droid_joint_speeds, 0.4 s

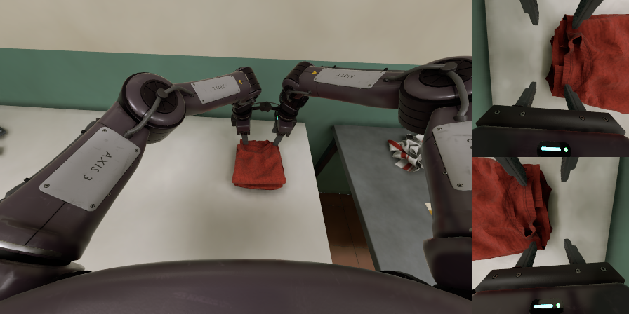R joints 99 20 -125 63 -56 23 51, 628 -165 80, 7 12 -99, 100 -5 6, 56. L joints 94 -13 -132 37 -54 36 60, 633 -42 81, 6 -13 -99, -100 5 -7, 56. Torso joints 736. Base. Head 0 54. Camera 131 -2 637, 58 0 -82, 0 -100 0

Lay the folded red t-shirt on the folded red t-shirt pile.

[0.05, 0.04, 0.03, 0.07, -0.03, -0.03, 0.03, 0.52, 0.05, 0.01, 0.02, 0.04, -0.03, 0.01, -0.02, 0.52, 0.000, 0.000, 0.000, 0.000, 0.00, 0.00]
